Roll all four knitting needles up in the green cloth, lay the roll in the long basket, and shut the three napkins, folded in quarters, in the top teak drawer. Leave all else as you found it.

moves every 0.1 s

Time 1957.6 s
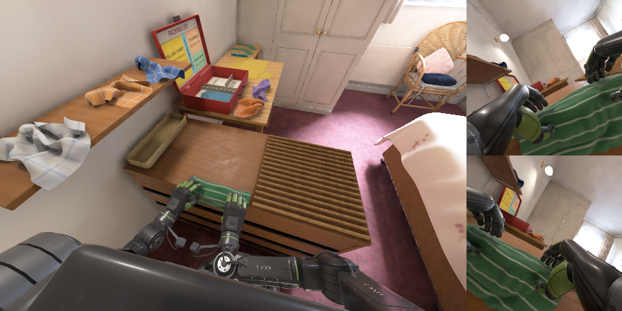C550 R497651312501565576521426564042t515518624i521575626m504576626r488576622l472578609e567625252 L464651323544564563480575437041t515481624i521425626m504425625r488425622l472422609e402611219 E512550

R501503502505500499500t500497500i500503500m500503500r500503500l500503500 L501503503506500498500t500503500i500497500m500497500r500497500l500497500
R502504503505500498500 L501503503507500498500
R502503503505500498500t500497500i500503500m500503500r500503500l500503500e497499504 L502503502506500498500t500503500i500498500m500498500r500498500l500498500
R501502502504500499500 L502502502505500498500i500498500
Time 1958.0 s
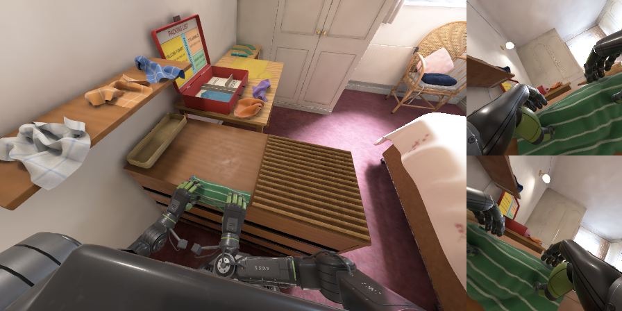C550 R498652314503559580519421558048t515515624i521579626m504579626r488579622l472581609e566625252 L465652324546556569482582445046t515484624i521423625m504422626r487422622l472420609e403613221 E512550

R501501502503500499500t501500500i500499500m500499500r500499500l500499500 L501501502504500499500t500499500i500501500m500501500r500501500l500501500
Rr500499500 Lt500499500
R501499501499500500500t500501500m500499500r500497500l500497500 Li500501500m500501500r500504500l500504500
R501499500497500501500t500502500 L501499500499500500500t500498500i500501500r500506500l500506500
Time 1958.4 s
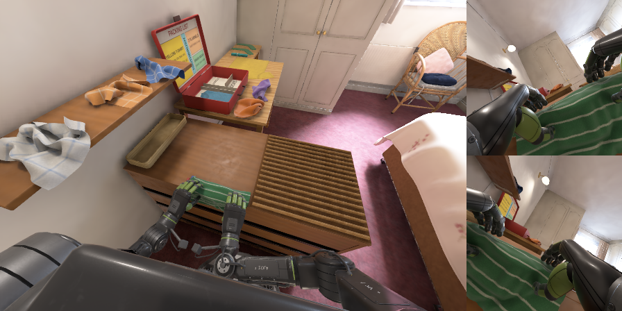C550 R498652314503559581519420557047t515516624i521577626m504578626r488577622l472579609e566624253 L465653325546554570483583447045t515483624i521423626m504423626r488425622l472423609e403613222 E512550

R501499501497500501500t500504501i500496500m500496500r500496500l500497500 L501498500498500501500t500496500i500504500m500504500r500503500l500503500
R501498501497500501500t500501500i500498500m500499500 Lt500499500i500501500m500501500r500503500l500503500
R501497501497500502500t500504500i500496500m500495500r500497500l500496500 L501498500t500496500i500505500m500505500
R501498500497500501500t500502500m500499500r500494500l500494500 L501498500499500500500t500499500i500501500m500501500r500504500l500504500
